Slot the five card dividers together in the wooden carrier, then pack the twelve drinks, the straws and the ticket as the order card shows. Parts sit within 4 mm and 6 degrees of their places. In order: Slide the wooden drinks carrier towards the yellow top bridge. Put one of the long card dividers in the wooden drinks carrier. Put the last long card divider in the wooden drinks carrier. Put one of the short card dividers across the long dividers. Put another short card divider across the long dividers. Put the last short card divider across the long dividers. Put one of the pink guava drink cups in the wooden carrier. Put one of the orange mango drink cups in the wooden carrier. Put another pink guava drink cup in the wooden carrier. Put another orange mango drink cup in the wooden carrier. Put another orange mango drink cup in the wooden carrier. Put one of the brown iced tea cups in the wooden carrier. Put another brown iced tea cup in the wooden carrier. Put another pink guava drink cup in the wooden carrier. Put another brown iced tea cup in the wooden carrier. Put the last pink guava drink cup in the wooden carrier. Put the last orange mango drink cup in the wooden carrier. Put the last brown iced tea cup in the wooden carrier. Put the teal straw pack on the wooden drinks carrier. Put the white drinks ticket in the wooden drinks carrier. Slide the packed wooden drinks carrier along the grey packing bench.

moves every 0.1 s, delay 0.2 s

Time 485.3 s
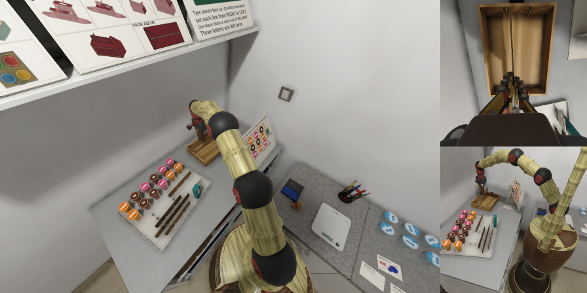C549 R468698436504600502573499432002e503587342

R507516513
R502509502502500500500
hold
hold
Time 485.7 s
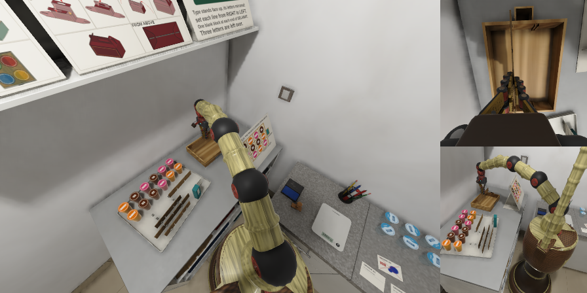C549 R472705446504600503572499431002e505600349

hold
hold
hold
R502501499499500501500
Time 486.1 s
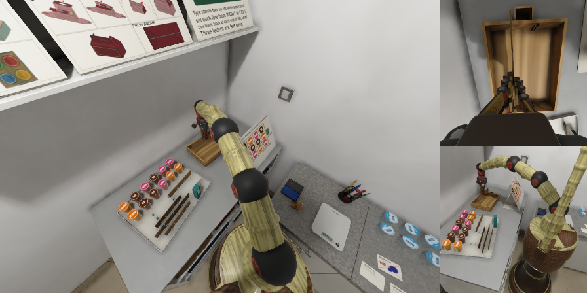C549 R472705446504600503572499431002e505600350

R502503498
R501507498
R500509498
R500511497
